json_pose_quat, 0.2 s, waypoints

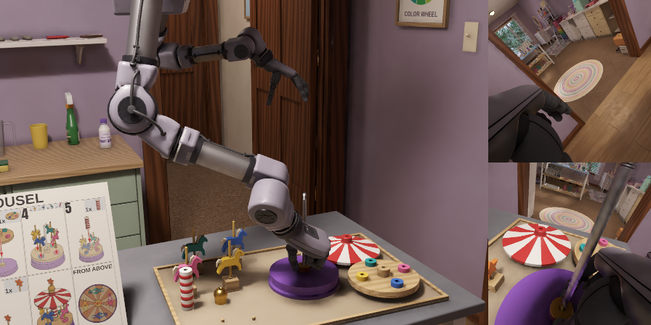R 321 -290 50, -6 32 -94, 99 11 -3, 14, tips 16 25 125, 22 63 126, 5 45 63, -12 43 56, -28 40 51. L 359 351 311, 7 0 -100, -100 -2 -7, 96, tips 15 12 123, 26 -105 124, 5 -106 125, -16 -106 122, -40 -102 103. Base. Camera 140 -1402 612, 4 96 -28, 100 -5 -2
{"right": {"position": [0.321, -0.290, 0.050], "rotation": [0.135, -0.660, -0.733, -0.100], "gripper": 0.014, "thumb": [0.016, 0.025, 0.125], "index": [0.022, 0.063, 0.126], "middle": [0.005, 0.045, 0.063], "ring": [-0.012, 0.043, 0.056], "little": [-0.028, 0.040, 0.051]}, "left": {"position": [0.359, 0.351, 0.311], "rotation": [0.025, -0.713, 0.701, -0.028], "gripper": 0.096, "thumb": [0.015, 0.012, 0.123], "index": [0.026, -0.105, 0.124], "middle": [0.005, -0.106, 0.125], "ring": [-0.016, -0.106, 0.122], "little": [-0.040, -0.102, 0.103]}, "base": [0.000, 0.000, 0.000]}

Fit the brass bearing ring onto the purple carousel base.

{"right": {"position": [0.321, -0.290, 0.048], "rotation": [0.133, -0.660, -0.734, -0.093], "gripper": 0.000, "thumb": [0.017, 0.035, 0.123], "index": [0.021, 0.053, 0.123], "little": [-0.027, 0.039, 0.053]}, "left": {"rotation": [0.020, -0.713, 0.700, -0.024]}, "base": [0.000, 0.000, 0.001]}
